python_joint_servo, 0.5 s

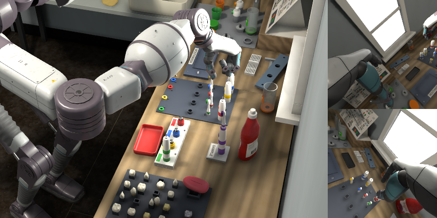R joints 122 10 -89 99 61 -65 47, 670 281 162, -2 -2 -100, 67 74 -2, 16, tips 22 32 153, 23 84 155, 9 54 93. L joints 20 66 56 113 77 -97 3, 513 652 318, 0 0 -100, -100 0 0, 119, tips 21 13 152, 30 -130 154, 6 -130 154. Torso joints 290. Camera 1278 -934 1269, -41 60 -68, 83 55 -2
right.servo_j([2.129, 0.170, -1.549, 1.736, 1.069, -1.138, 0.821])
right.gripper.move(0.016)
right.move_thumb(0.022, 0.032, 0.153)
right.move_index(0.023, 0.084, 0.155)
right.move_middle(0.009, 0.054, 0.093)
left.servo_j([0.354, 1.146, 0.975, 1.979, 1.342, -1.687, 0.048])
left.gripper.move(0.119)
left.move_thumb(0.021, 0.013, 0.152)
left.move_index(0.030, -0.130, 0.154)
left.move_middle(0.006, -0.130, 0.154)
torso.move(0.290)

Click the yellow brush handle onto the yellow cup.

right.servo_j([2.061, 0.063, -1.598, 1.617, 0.981, -1.078, 0.834])
right.gripper.move(0.015)
right.move_thumb(0.021, 0.032, 0.153)
right.move_index(0.022, 0.083, 0.155)
right.move_middle(0.009, 0.054, 0.092)
left.servo_j([0.355, 1.145, 0.976, 1.979, 1.342, -1.687, 0.048])
